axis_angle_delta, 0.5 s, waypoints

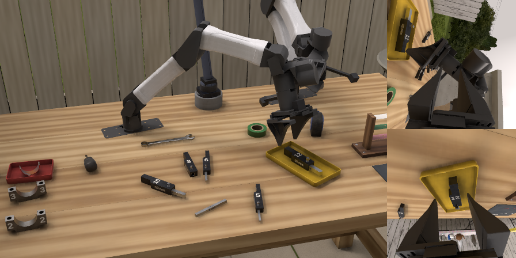R 407 78 61, 42 9 -90, -24 97 -2, 60. L 360 195 193, 65 -75 -10, 7 -7 100, 34. Camera 1518 -643 840, -81 31 -50, 37 93 -2

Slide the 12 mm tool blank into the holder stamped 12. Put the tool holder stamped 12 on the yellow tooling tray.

right position: -2.3 -2.7 5.5; rotation: 0.71 -0.70 -0.02 0.5; gripper: 6.0
left gripper: 3.4
